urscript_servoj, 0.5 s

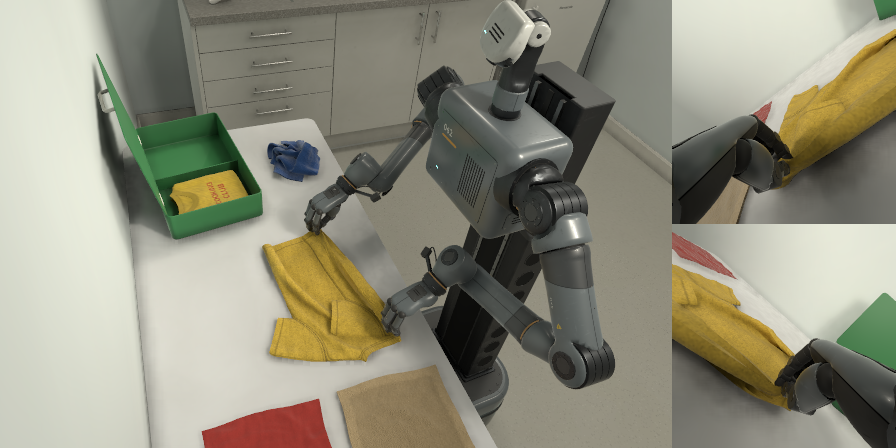R joints -43 46 -20 132 -18 -28 48, 358 -254 42, 25 4 -97, 96 14 25, 0, tips 14 53 117, 24 57 124, 6 62 126, -13 51 121. L joints 7 55 -88 131 -42 -86 104, 304 112 37, 24 3 -97, -96 -13 -24, 0, tips 15 -47 120, 24 -58 125, 6 -58 124, -13 -51 121. Torso joints 658. Base. Camera 768 720 1106, -31 -64 -70, -92 38 5
servoj([-0.7585, 0.7945, -0.3535, 2.2993, -0.3110, -0.4906, 0.8449]) # right
rq_move(255) # right
set_thumb([0.014, 0.053, 0.117]) # right
set_index([0.024, 0.057, 0.124]) # right
set_middle([0.006, 0.062, 0.126]) # right
set_ring([-0.013, 0.051, 0.121]) # right
servoj([0.1206, 0.9627, -1.5294, 2.2911, -0.7318, -1.5067, 1.8235]) # left
rq_move(255) # left
set_thumb([0.015, -0.047, 0.120]) # left
set_index([0.024, -0.058, 0.125]) # left
set_middle([0.006, -0.058, 0.124]) # left
set_ring([-0.013, -0.051, 0.121]) # left
set_torso([0.658])
set_base([0.000, 0.000, 0.0000])

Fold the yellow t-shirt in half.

servoj([-0.8687, 0.7212, -0.3468, 2.3343, -0.3866, -0.5163, 0.8511]) # right
set_thumb([0.025, 0.086, 0.091]) # right
set_index([0.022, 0.028, 0.107]) # right
set_middle([0.006, 0.040, 0.115]) # right
set_ring([-0.013, 0.052, 0.121]) # right
servoj([0.1282, 1.0080, -1.5433, 2.3112, -0.7146, -1.4370, 1.8010]) # left
set_thumb([0.025, -0.087, 0.090]) # left
set_index([0.022, -0.027, 0.108]) # left
set_middle([0.006, -0.040, 0.115]) # left
set_base([0.000, 0.000, -0.0001])
